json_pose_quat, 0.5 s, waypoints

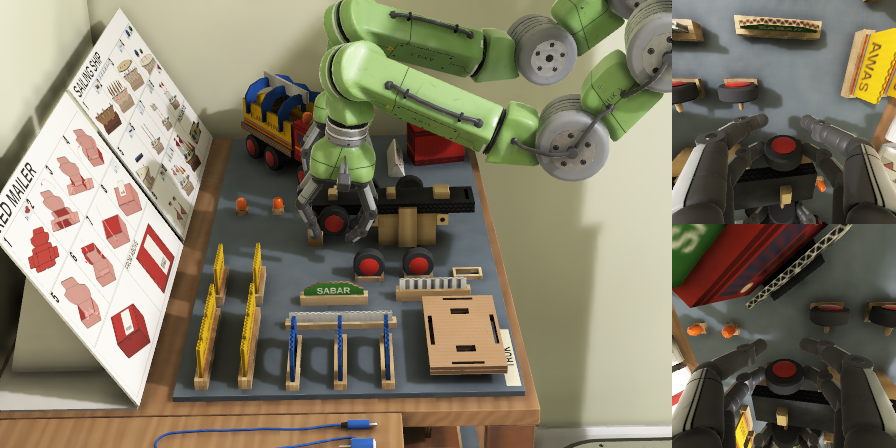R 610 -86 75, 14 11 -98, -99 -1 -14, 35, tips 18 -26 146, 18 25 146, -18 29 147, -18 -28 147. L 610 80 73, 14 -10 -99, 99 -1 14, 35, tips 18 26 147, 18 -26 147, -18 -28 147, -18 28 147. Base. Camera 577 1554 833, 2 -89 -46, -100 -1 -3
{"right": {"position": [0.610, -0.086, 0.075], "rotation": [0.088, -0.709, 0.700, -0.014], "gripper": 0.035, "thumb": [0.018, -0.026, 0.146], "index": [0.018, 0.025, 0.146], "middle": [-0.018, 0.029, 0.147], "ring": [-0.018, -0.028, 0.147]}, "left": {"position": [0.610, 0.080, 0.073], "rotation": [0.083, 0.710, 0.699, 0.016], "gripper": 0.035, "thumb": [0.018, 0.026, 0.147], "index": [0.018, -0.026, 0.147], "middle": [-0.018, -0.028, 0.147], "ring": [-0.018, 0.028, 0.147]}, "base": [0.000, 0.000, 0.000]}

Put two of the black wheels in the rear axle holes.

{"right": {"position": [0.617, -0.083, 0.056], "rotation": [0.093, -0.708, 0.700, -0.017], "index": [0.018, 0.026, 0.146], "middle": [-0.018, 0.014, 0.143], "ring": [-0.018, -0.014, 0.144]}, "left": {"position": [0.618, 0.077, 0.055], "rotation": [0.089, 0.709, 0.700, 0.019], "gripper": 0.036, "middle": [-0.018, -0.014, 0.144], "ring": [-0.018, 0.014, 0.144]}}
